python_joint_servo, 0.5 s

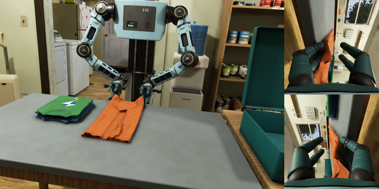R joints 21 26 -112 89 -64 -98 -56, 322 -97 39, 99 0 -13, -13 0 -99, 40, tips 19 -28 131, 19 28 131, -19 28 131, -19 -28 131. L joints 22 24 -112 88 -64 -98 -56, 326 87 39, 99 0 -12, 12 1 99, 40, tips 19 28 131, 19 -28 131, -19 -28 131, -19 28 131. Torso joints 807. Base. Camera 1447 208 413, -95 -11 -30, -14 99 6
right.servo_j([0.373, 0.457, -1.960, 1.553, -1.117, -1.705, -0.977])
right.gripper.move(0.040)
right.move_thumb(0.019, -0.028, 0.131)
right.move_index(0.019, 0.028, 0.131)
right.move_middle(-0.019, 0.028, 0.131)
right.move_ring(-0.019, -0.028, 0.131)
left.servo_j([0.378, 0.425, -1.960, 1.529, -1.113, -1.703, -0.978])
left.gripper.move(0.040)
left.move_thumb(0.019, 0.028, 0.131)
left.move_index(0.019, -0.028, 0.131)
left.move_middle(-0.019, -0.028, 0.131)
left.move_ring(-0.019, 0.028, 0.131)
torso.move(0.807)
base.move(0.000, 0.000, 0.000)

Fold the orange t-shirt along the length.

right.servo_j([0.379, 0.459, -1.955, 1.561, -1.106, -1.694, -0.983])
right.gripper.move(0.030)
right.move_thumb(0.019, -0.023, 0.131)
right.move_index(0.019, 0.023, 0.131)
right.move_middle(-0.019, 0.023, 0.131)
right.move_ring(-0.019, -0.022, 0.131)
left.servo_j([0.399, 0.427, -1.969, 1.546, -1.082, -1.697, -0.983])
left.gripper.move(0.031)
left.move_thumb(0.019, 0.023, 0.131)
left.move_index(0.019, -0.024, 0.131)
left.move_middle(-0.019, -0.023, 0.131)
left.move_ring(-0.019, 0.023, 0.131)
